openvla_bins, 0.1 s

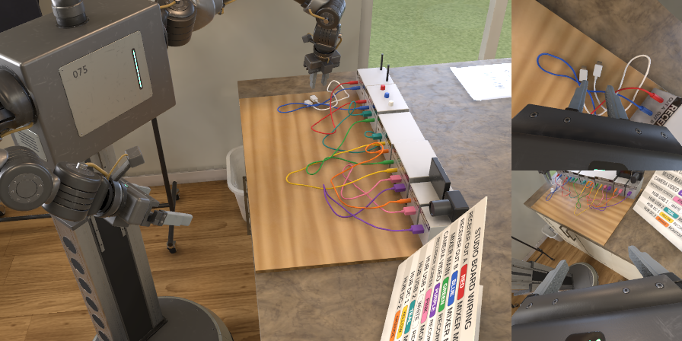R -171 64 1021, 55 16 82, 73 39 -56, 110. L 212 -298 1876, -4 63 78, 92 -28 28, 33. Base. Camera 1028, -6 -79 -62

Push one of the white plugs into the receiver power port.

128 128 128 128 128 128 255 127 128 131 128 128 128 76 128 128 128
